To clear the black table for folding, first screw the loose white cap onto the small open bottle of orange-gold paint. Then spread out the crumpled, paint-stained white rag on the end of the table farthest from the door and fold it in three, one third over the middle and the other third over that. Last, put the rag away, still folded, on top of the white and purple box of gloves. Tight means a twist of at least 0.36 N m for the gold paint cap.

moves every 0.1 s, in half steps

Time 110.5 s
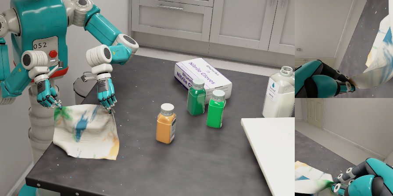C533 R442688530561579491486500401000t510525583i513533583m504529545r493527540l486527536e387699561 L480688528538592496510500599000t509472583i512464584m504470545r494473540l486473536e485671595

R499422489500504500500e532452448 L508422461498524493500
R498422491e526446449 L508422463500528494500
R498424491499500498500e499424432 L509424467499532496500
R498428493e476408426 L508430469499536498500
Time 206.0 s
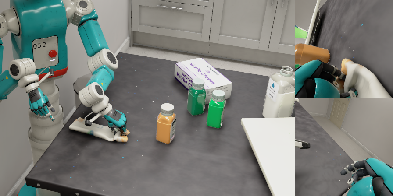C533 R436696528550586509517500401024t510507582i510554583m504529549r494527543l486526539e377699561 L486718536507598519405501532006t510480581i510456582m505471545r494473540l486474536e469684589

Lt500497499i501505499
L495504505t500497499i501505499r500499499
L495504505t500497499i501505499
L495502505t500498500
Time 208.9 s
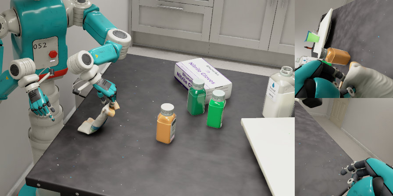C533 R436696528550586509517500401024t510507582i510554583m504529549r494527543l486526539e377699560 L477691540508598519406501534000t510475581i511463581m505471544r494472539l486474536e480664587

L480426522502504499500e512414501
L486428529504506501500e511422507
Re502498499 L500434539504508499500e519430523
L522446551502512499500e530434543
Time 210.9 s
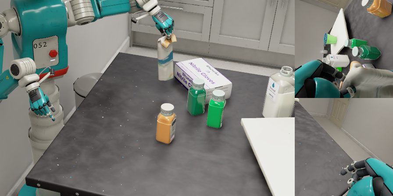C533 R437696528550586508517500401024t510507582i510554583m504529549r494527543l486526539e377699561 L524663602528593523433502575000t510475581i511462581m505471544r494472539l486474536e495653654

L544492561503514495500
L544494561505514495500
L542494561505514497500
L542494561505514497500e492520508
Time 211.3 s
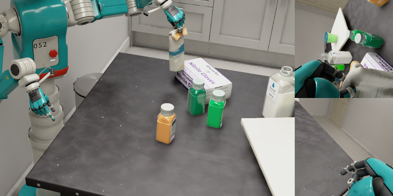C533 R437696528550586508517500401024t510507582i510554583m504529549r494527543l486526539e377699561 L534662615533592522441501581000t510475581i511462581m505471544r494472539l486474536e491658660

L544494561503514497500e494514507
L544496561503514497500e494508507
L542496561505514495500e497502503
L541494558505514495500e503498497
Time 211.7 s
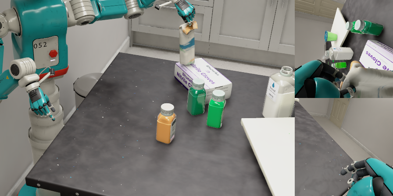C533 R437696528550586508517500401024t510507582i510554583m504529549r494527543l486526539e377699561 L544661627537591521450500586000t510475581i511462581m505471544r494472539l486474536e490660661

L536494551503512497500
L521496532
L505498512
hold
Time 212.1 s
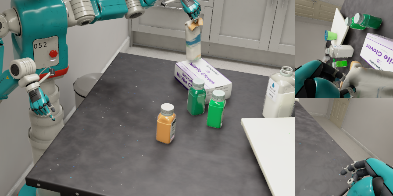C533 R437696528550586508517500401024t510507582i510554583m504529549r494527543l486526539e377699560 L548661633539590520453500588000t510475581i511462581m505471544r494472539l486474536e491660661

hold
hold
hold
hold
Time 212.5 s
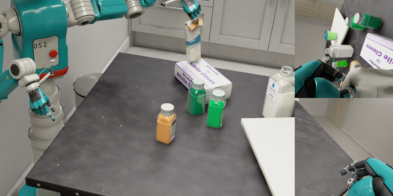C533 R437696528550586508517500401024t510507582i510554583m504529549r494527543l486526539e377699560 L548661633539590520453500588000t510475581i511462581m505471544r494472539l486474536e491660661

L494496498
hold
hold
hold
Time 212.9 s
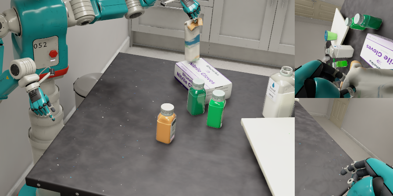C533 R437696528550586508517500401024t510507582i510554583m504529549r494527543l486526539e377699560 L548661632539590520453500588000t510475581i511462581m505471544r494472539l486474536e491659661

hold
hold
hold
hold
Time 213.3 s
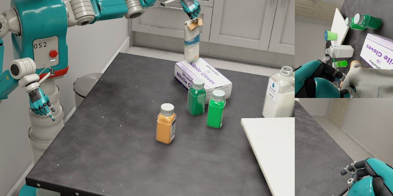C533 R437696528550586508517500401024t510507582i510554583m504529549r494527543l486526539e377699560 L548661632539590520453500588000t510475581i511462581m505471544r494472539l486474536e491659661

hold
hold
hold
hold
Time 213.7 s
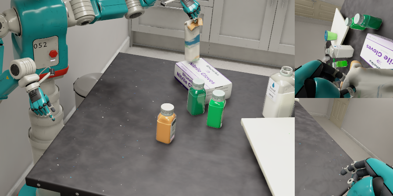C533 R437696528550586508517500401024t510507582i510554583m504529549r494527543l486526539e377699560 L548661632539590520453500588000t510475581i511462581m505471544r494472539l486474536e491659661

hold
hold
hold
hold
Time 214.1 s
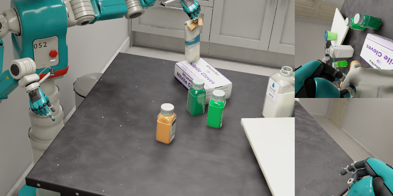C533 R437696528550586508517500401024t510507582i510554583m504529549r494527543l486526539e377699560 L548661632539590520453500588000t510475581i511462581m505471544r494472539l486474536e491659661

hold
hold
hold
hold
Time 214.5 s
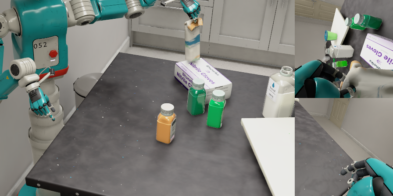C533 R437696528550586508517500401024t510507582i510554583m504529549r494527543l486526539e377699560 L548661632539590520453500588000t510475581i511462581m505471544r494472539l486474536e491659661

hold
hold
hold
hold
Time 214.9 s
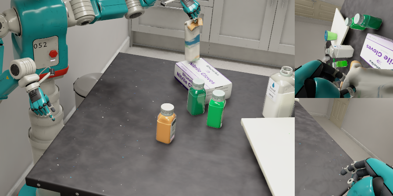C533 R437696528550586508517500401024t510507582i510554583m504529549r494527543l486526539e377699560 L548661632539590520453500588000t510475581i511462581m505471544r494472539l486474536e491659661

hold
L489510493
L484522483
L491530477
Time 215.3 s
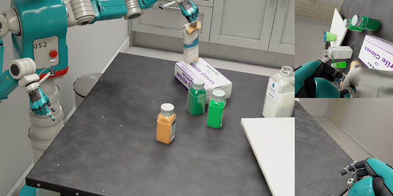C533 R437696528550586508517500401024t510507582i510554583m504529549r494527543l486526539e377699560 L547664630539590520453500588000t510475581i511462581m505471544r494472539l486474536e490661662

L503534472
L512536468
L517536465
L522538464
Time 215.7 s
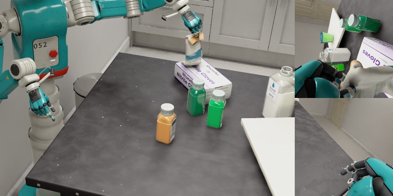C533 R437696528550586508517500401024t510507582i510554583m504529549r494527543l486526539e377699560 L550672623539590520453500588000t510475581i511462581m505471544r494472539l486474536e490661661

L525540461
L525540459
L525540461
L522540462
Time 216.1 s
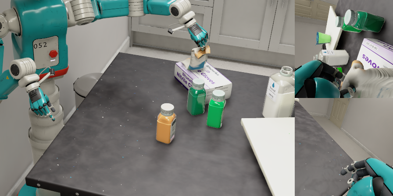C533 R437696528550586508517500401024t510507582i510554583m504529549r494527543l486526539e377699560 L556681614538590520453500588000t510475581i511462581m505471544r494472539l486474536e493657657

L521540466
L518540470
L518540472
L517540473
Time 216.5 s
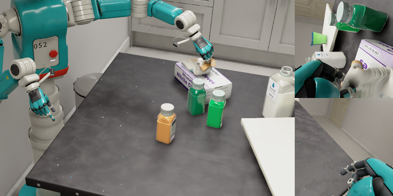C533 R437696528550586508517500401024t510507582i510554583m504529549r494527543l486526539e377699560 L561690608538590520453500588000t510475581i511462581m505471544r494472539l486474536e497654650

L514540477
L511536480
L508530486
L503526488
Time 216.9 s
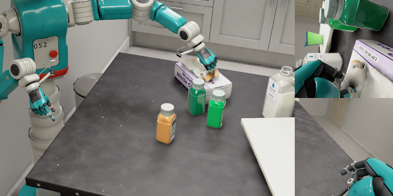C533 R437696528550586508517500401024t510507582i510554583m504529549r494527543l486526539e377699560 L564698604539590520453500588000t510475581i511462581m505471544r494472539l486474536e499653642

L503524490
L500514494
hold
hold
hold
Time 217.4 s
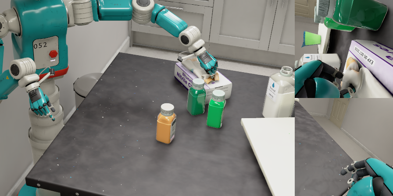C533 R437696528550586508517500401024t510507582i510554583m504529549r494527543l486526539e377699561 L565701602539590520453500588000t510475581i511462581m505471544r494472539l486474536e500653639

hold
hold
L493498502
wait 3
L496500501t500499500i500501500
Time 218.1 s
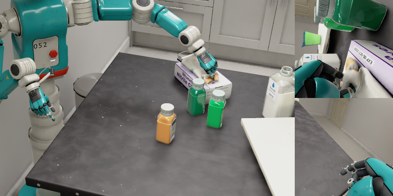C533 R437696528550586508517500401024t510507582i510554583m504529549r494527543l486526539e377699560 L564701603539590520453500588000t510475581i511462582m505471544r494472539l486474536e500653639

L496504499t500507501i499494501m500500501r500500501l500500501
Lt500516501i499485501m499500503r500500502l500500502
L496500499t500518501i499483501r500501504
L497496497
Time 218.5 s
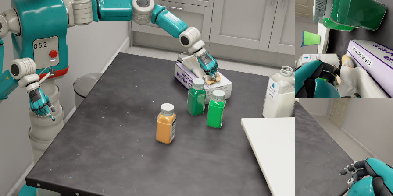C533 R437696528550586508517500401024t510507582i510554583m504529549r494527543l486526539e377699560 L565702602538590520453500588020t510490582i510448583m504471547r494473542l486474538e500654638

L498496493i500494500m500500503l500500501
L498496491l500500501
L500498492r500500501l500500501
L500498494
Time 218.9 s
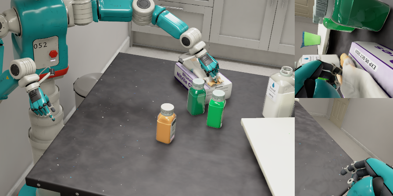C533 R437696528550586508517500401024t510507582i510554583m504529549r494527543l486526539e377699560 L565701600538590520453500588026t510494582i510444583m504471549r494473543l486474539e501654636

L498496493
L497496495
L497494497
L496478499
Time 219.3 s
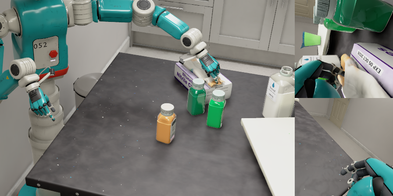C533 R437696528550586508517500401024t510507582i510554583m504529549r494527543l486526539e377699561 L566701599539590520453500588026t510494582i510444583m504471549r494473544l486474539e501654634

L496458501
L493446502
L486444505
L472446511500498500500
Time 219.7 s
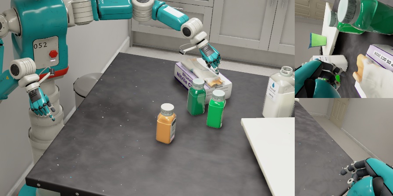C533 R437696528550586508517500401024t510507582i510554583m504529549r494527543l486526539e377699561 L565690600538590520453500588026t510494582i510444583m504471549r494473544l486474539e500651638

L458446520500494500500
L445446527500492500500
L438448531500492500500
L431450534500490500500
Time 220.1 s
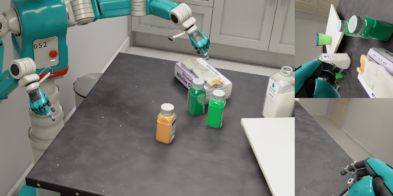C533 R437696528550586508517500401024t510507582i510554583m504529549r494527543l486526539e377699561 L554680606537590522448500586026t510494582i510444583m504471549r494473544l486474539e497653651

L429456535500490500500
L426462537500492500500
L424468538500492500500
L422474539501492502500
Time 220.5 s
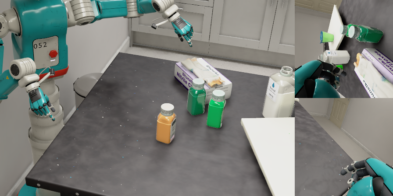C533 R437696528550586508517500401024t510507582i510554583m504529549r494527543l486526539e377699560 L539672614536590524443501582026t510494582i510444583m504471549r494473544l486474539e491660660

L422482539501492502500
L422486539499492502500
L422486538500492500500
L429486535500492500500
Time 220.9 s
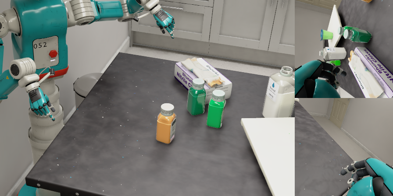C533 R437696528550586508517500401024t510507582i510554583m504529549r494527543l486526539e377699560 L523669622534590526438501578026t510494582i510444583m504471549r494473544l486474539e484666666

L438490531499494502500
L462494519
hold
hold
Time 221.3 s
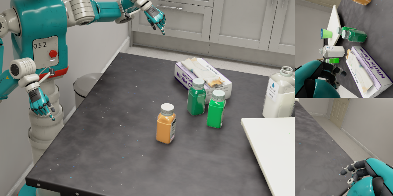C533 R437696528550586508517500401024t510507582i510554583m504529549r494527543l486526539e377699560 L517668625533591527436500577026t510494582i510444583m504471549r494473544l486474539e481668669

hold
hold
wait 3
L500498500
hold
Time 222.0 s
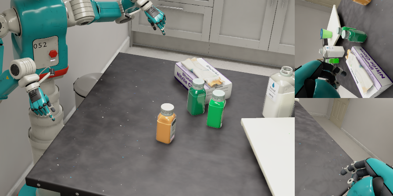C533 R437696528550586508517500401024t510507582i510554583m504529549r494527543l486526539e377699560 L517668625532591527436500577026t510494582i510444583m504471549r494473544l486474539e481668669

L498498501
hold
hold
hold
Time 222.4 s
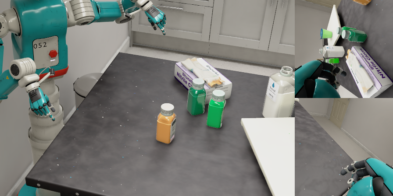C533 R437696528550586508517500401024t510507582i510554583m504529549r494527543l486526539e377699560 L517668625532591527436500577026t510494582i510444583m504471549r494473544l486474539e481668669

hold
hold
hold
hold
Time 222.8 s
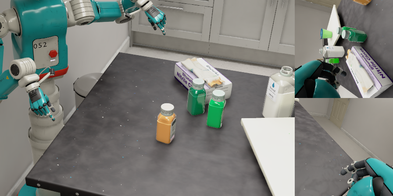C533 R437696528550586508517500401024t510507582i510554583m504529549r494527543l486526539e377699560 L517668625532591527436500577026t510494582i510444583m504471549r494473544l486474539e481668669

done
